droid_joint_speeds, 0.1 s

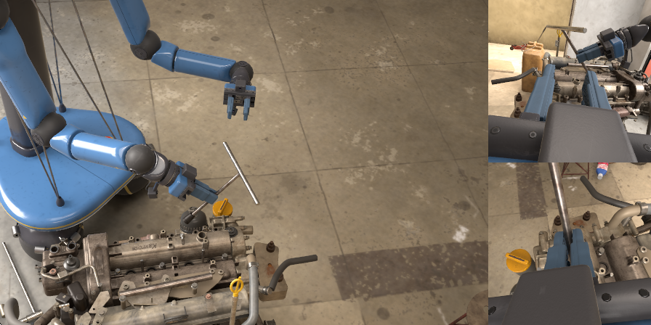R joints -4 18 93 26 -58 -45, 698 -92 667, 73 42 -54, 61 -76 23, 9. L joints 21 12 79 99 -80 -90, 595 179 704, 50 -85 16, -86 -51 0, 36. Torso joints 382. Camera 1312 -1046 2103, -32 58 -75, 82 56 8

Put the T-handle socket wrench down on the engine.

[0.03, 0.20, -0.13, -0.62, -0.44, 0.05, 1.00, 0.00, 0.00, -0.01, 0.00, 0.00, 0.00, 0.62, 0.000]
